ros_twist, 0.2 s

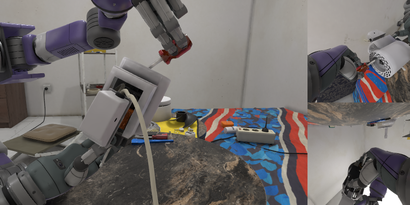R 702 108 240, 55 46 69, -41 88 -26, 75, tips 24 4 124, 21 95 125, 4 94 125, -13 93 122. L 766 173 389, 35 48 -80, -62 76 18, 19, tips 15 -30 124, 23 -64 125, 6 -63 124, -10 -43 55. Camera 960 -124 375, -60 77 -23, 79 62 2

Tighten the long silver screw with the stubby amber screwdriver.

right_twist: {linear: {x: 0.000, y: 0.001, z: 0.000}, angular: {x: 0.00, y: 0.00, z: 0.00}}
right_gripper: {position: 0.061}
right_thumb: {thumb_x: 0.000, thumb_y: 0.000, thumb_z: 0.000}
right_index: {index_x: 0.000, index_y: 0.000, index_z: 0.000}
right_middle: {middle_x: 0.000, middle_y: 0.000, middle_z: 0.000}
right_ring: {ring_x: 0.000, ring_y: 0.000, ring_z: 0.000}
left_twist: {linear: {x: -0.001, y: -0.001, z: -0.005}, angular: {x: -0.01, y: 0.02, z: 0.01}}
left_gripper: {position: 0.004}
left_thumb: {thumb_x: 0.000, thumb_y: 0.000, thumb_z: 0.000}
left_index: {index_x: 0.000, index_y: 0.000, index_z: 0.000}
left_middle: {middle_x: 0.000, middle_y: 0.000, middle_z: 0.000}
left_ring: {ring_x: 0.000, ring_y: 0.000, ring_z: 0.000}
